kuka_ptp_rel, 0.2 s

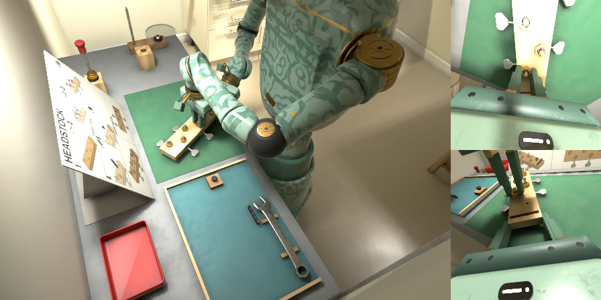R joints -5 36 -47 133 -16 -44 -124, 354 -64 25, 80 50 -34, 53 -85 0, 63. L joints 78 11 -84 96 111 -116 -40, 417 -9 55, 0 1 -100, 32 -95 -1, 18. Torso joints 349. Base. Camera 642 603 751, -29 -54 -79, -90 42 5

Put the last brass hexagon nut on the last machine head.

R: PTP_REL {A1 -0.01, A2 0.03, A3 0.00, A4 0.13, A5 0.04, A6 -0.09, A7 -0.01}
R: GRIP(52.9)
L: PTP_REL {A1 -2.60, A2 -0.43, A3 3.04, A4 0.20, A5 -0.19, A6 -4.08, A7 -22.98}
L: GRIP(0.1)
